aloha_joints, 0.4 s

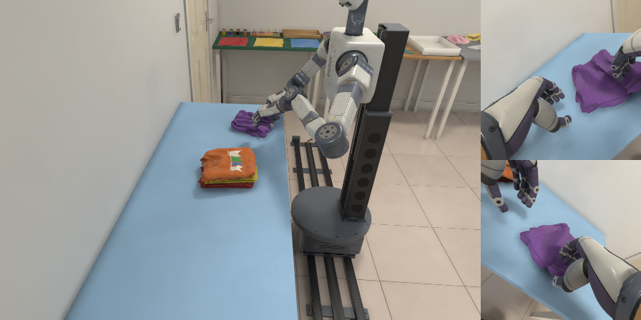R joints 28 28 -70 139 -3 -98 70, 366 -24 52, 12 11 -99, 98 12 13, 38, tips 15 21 124, 21 73 125, 4 73 125, -13 74 122, -28 76 109. L joints 36 61 -61 143 20 -68 68, 409 138 89, 13 -18 -97, -96 23 -17, 40, tips 15 -19 124, 21 -74 126, 4 -74 125, -12 -75 122, -28 -77 109. Torso joints 653. Base. Camera 428 1546 816, 5 -83 -55, -100 -7 1
[0.620, 1.062, -1.065, 2.503, 0.356, -1.184, 1.190, 0.42, 0.015, -0.019, 0.124, 0.021, -0.074, 0.126, 0.004, -0.074, 0.125, -0.012, -0.075, 0.122, -0.028, -0.077, 0.109, 0.496, 0.489, -1.227, 2.420, -0.054, -1.719, 1.216, 0.39, 0.015, 0.021, 0.124, 0.021, 0.073, 0.125, 0.004, 0.073, 0.125, -0.013, 0.074, 0.122, -0.028, 0.076, 0.109, 0.653, 0.000, 0.000, 0.000]

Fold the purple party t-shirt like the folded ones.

[0.620, 1.062, -1.065, 2.502, 0.355, -1.183, 1.190, 0.42, 0.015, -0.019, 0.124, 0.021, -0.074, 0.126, 0.004, -0.074, 0.125, -0.012, -0.076, 0.122, -0.028, -0.077, 0.109, 0.536, 0.553, -1.151, 2.494, 0.052, -1.748, 1.198, 0.41, 0.015, 0.020, 0.124, 0.021, 0.073, 0.125, 0.004, 0.074, 0.125, -0.013, 0.074, 0.122, -0.028, 0.076, 0.109, 0.653, 0.000, 0.000, 0.000]
